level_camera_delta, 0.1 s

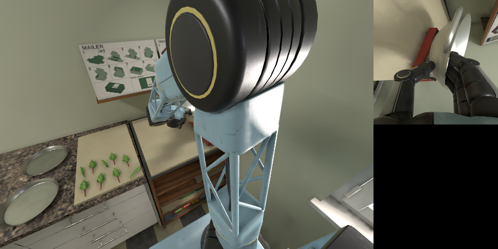R -14 494 678, 39 57 72, 27 -82 50, 0, tips 0 -13 175, 30 13 179, 0 10 178, -30 14 179. Camera 724, 0 63 78, 100 0 0

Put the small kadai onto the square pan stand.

R558501507501500499500t500518492i500481491m500488494r500480490
